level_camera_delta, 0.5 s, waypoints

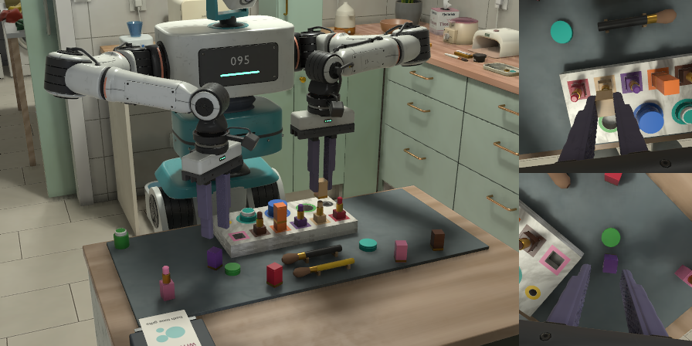R -94 601 1191, 0 100 1, -58 1 -82, 41. L 128 573 1335, 0 100 -1, -93 -1 -37, 21. Base. Camera 698, 0 38 93, 100 1 0

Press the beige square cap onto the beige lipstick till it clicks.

R496528495499497501500 L500501500500501500487 B500500500
